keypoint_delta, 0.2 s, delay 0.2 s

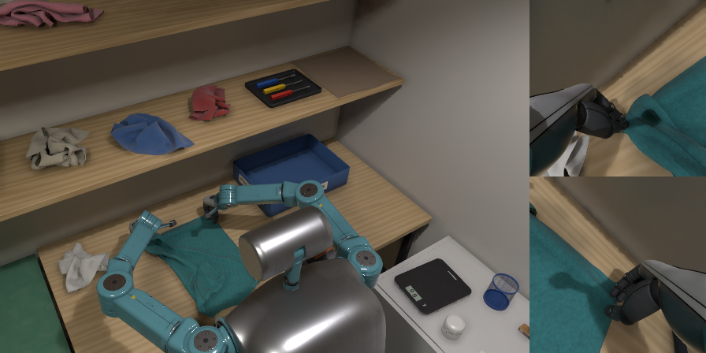R -146 1296 1262, 0 100 0, -54 -1 84, 17, tips 16 31 124, 21 63 125, 4 63 125. L -377 1281 1117, 0 100 0, 65 0 -76, 0, tips 12 -47 123, 21 -45 124, 2 -50 127. Base. Camera 1311, 3 65 76, 100 -4 0

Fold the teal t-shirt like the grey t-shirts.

R501504500503499496498500504t500499500i500501500m500500500 L509503506499501501499501501t507471483i497519489m503514492
